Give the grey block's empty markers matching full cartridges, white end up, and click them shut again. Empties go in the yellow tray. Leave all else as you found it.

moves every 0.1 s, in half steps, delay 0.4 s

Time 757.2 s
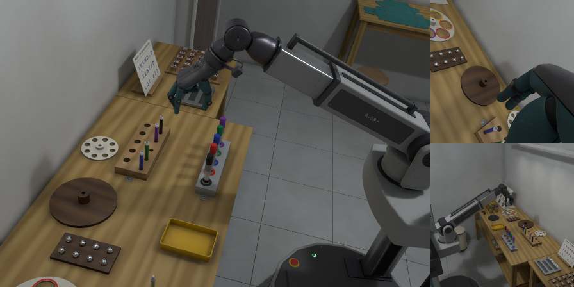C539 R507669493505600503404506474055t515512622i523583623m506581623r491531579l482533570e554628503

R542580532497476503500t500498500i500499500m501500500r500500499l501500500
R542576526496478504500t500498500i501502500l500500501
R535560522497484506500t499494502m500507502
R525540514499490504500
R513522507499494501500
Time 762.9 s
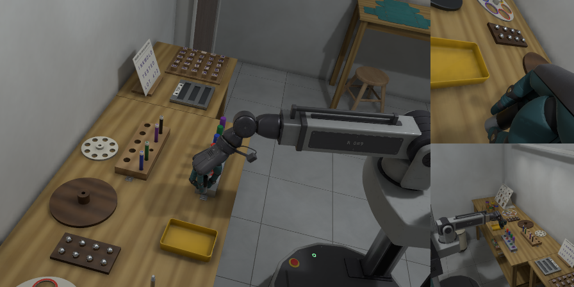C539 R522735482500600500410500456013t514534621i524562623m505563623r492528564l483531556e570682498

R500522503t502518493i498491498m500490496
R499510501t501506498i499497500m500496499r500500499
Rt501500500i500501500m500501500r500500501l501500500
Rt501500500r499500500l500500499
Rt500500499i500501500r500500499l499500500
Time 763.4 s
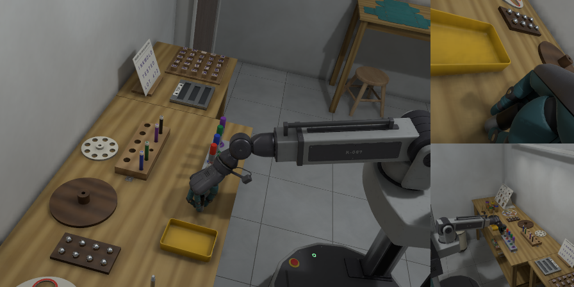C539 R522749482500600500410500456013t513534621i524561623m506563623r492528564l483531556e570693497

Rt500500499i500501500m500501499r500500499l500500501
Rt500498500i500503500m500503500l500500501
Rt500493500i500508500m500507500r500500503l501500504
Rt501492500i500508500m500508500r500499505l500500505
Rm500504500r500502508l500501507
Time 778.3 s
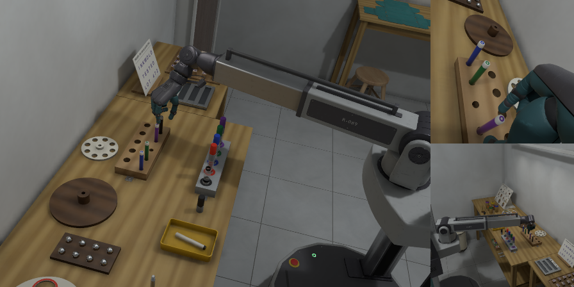C539 R484721559502600498420500440017t515523622i515572622m506536587r491531578l482532570e525671569

hold
hold
hold
hold
R500500497
hold
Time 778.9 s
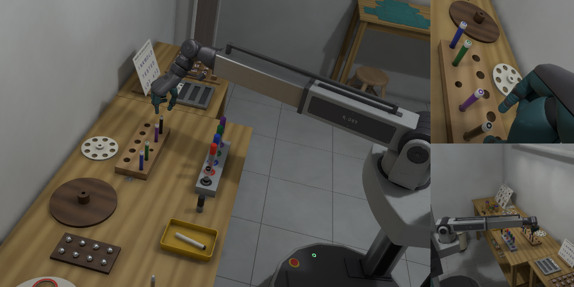C539 R483721566500600500418500443017t515523622i515572622m506536587r491531578l482532570e526671574

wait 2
R497516500t500503500
R496532501t500504500i500498500
R496536501
R497530503
R499518501
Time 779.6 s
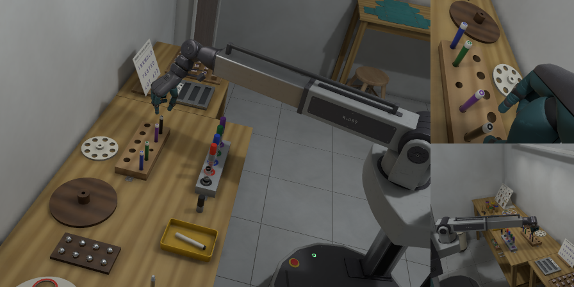C539 R483722566500600500418500443016t515523622i515572622m506536587r491531578l482532570e526672574

hold
hold
hold
hold
Rt500501500i500502501
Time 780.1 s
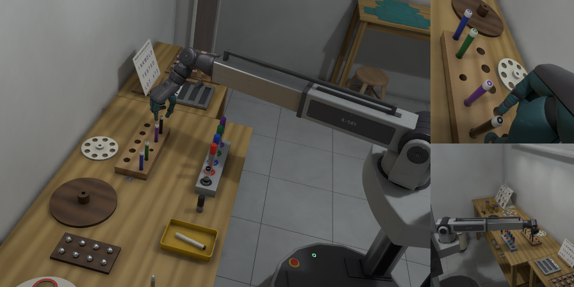C539 R482728566500600500418500443012t515526622i515570623m506536587r491531578l482532570e525677574

Rt500506499i500497500m500499497r500499496l501500498
Rt500500501i500501500m500501500r500500499l501500501
Rt500502501i500498500m500501501
Rt500503501i500496500r500500501l500501502
Rt500505500
Ri501494499
Ri501495499
Rt500504498m500499499r500500499l501500500
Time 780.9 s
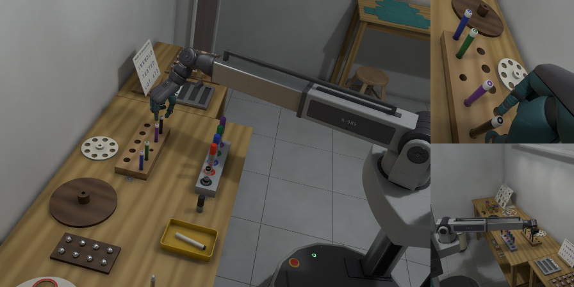C539 R482728566500600500418500443010t515528622i515570623m506537586r491531578l482532570e525677574

Rt500501500i499505501m500499500
Ri499503501
hold
Ri500497500l500500501
Rt500502499
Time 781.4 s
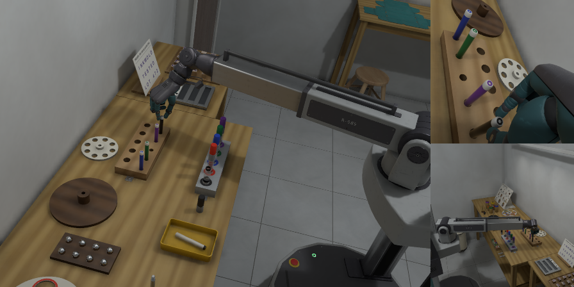C539 R482728566500600500418500443000t515535621i516562622m506536587r491531578l482532570e525677574

Rt501508497i501493499m500500498r500499498l501500499
Rt500503500i500498500m500501500r500499500l501500500
Rt500498501
Rt500503499i501495499m500500499r500500499
Rt501509496i502489497m500498496r500499496l501500497
Rt501513495i502487497l502499496
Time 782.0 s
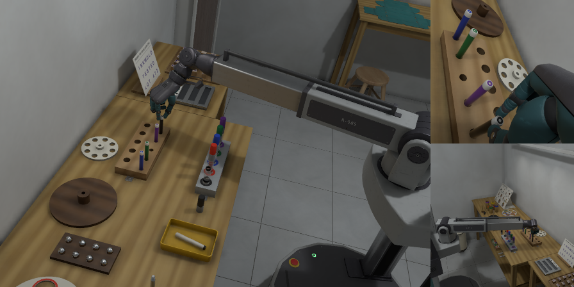C539 R482728566500600500418500443000t516537621i516562622m506536586r491531577l482532570e525677574

Rm500498496r500499496l502499496
Rm500498496r500499496l502499496
Rt502513495i502488497m500499496r500499496l501499496
Rm500499496r500499496l501499496
Rm501499496r500499496l501500497
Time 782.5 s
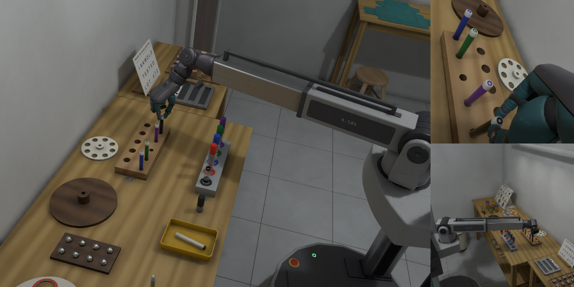C539 R482728566500600500418500443000t515537621i516560622m506534582r492530575l483531566e525677574

Rt501513495i501489497m501499496r500499496l500500497
R500488500m500499496r500499496
R500464500m500499496r500499496l500501498
R500448500
R499444499m500500497r500500497l500501499
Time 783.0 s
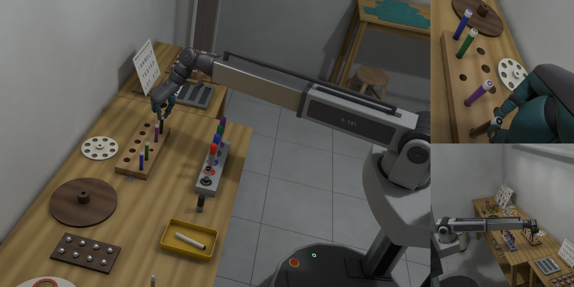C539 R482728566500600500418500443000t516536622i516559622m507533576r492528569l484530560e525677574

R499458499
R500480500
hold
R499500501
Rm500501499r500501498
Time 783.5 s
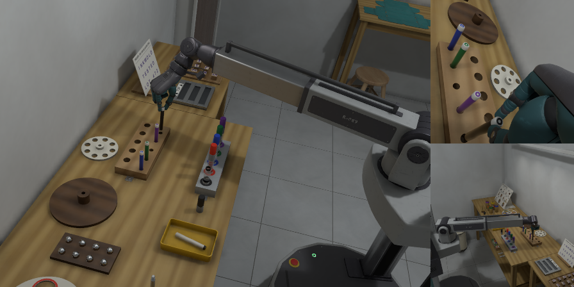C539 R482718566500600500418500443000t515536622i516559622m507532571r492528566l483531557e525669574

hold
R500500497
R513494482
R527486462
R543478441
R555472424
R558470416
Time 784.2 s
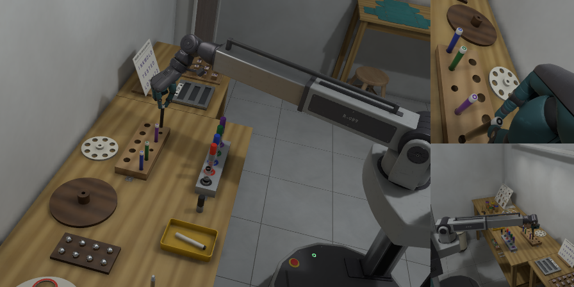C539 R482716566500600499418500443000t515536622i516559622m507533570r492528564l483531557e525667574

R559468415
R561470416t502514494
R559470417
R559470417
R559470417
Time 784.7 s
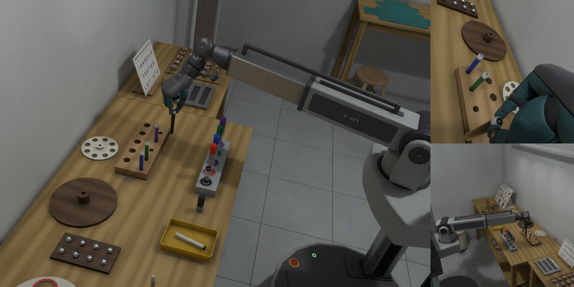C539 R494710550500600500418500443000t515536622i516559622m507533570r492528564l483531557e538662559

R559468415
R559472417
R556486423
R552502427
R533522451
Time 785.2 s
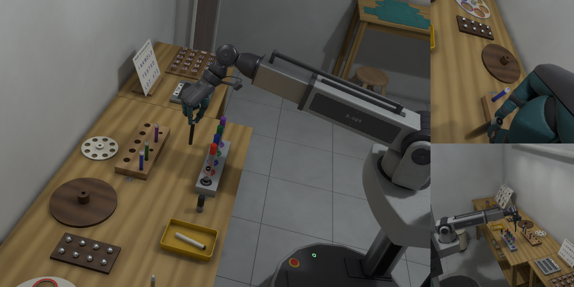C539 R513701525500600500418500443000t516536621i516559622m507533570r492528564l483531557e559654534

R513536479
R501528496
R499510501
R499502501
hold
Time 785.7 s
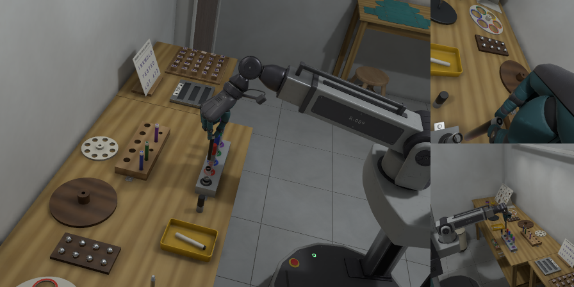C539 R526701507500600500418500443000t516536621i516559622m507533570r492528564l483531557e570656521

hold
hold
hold
R497500503
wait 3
R499508501
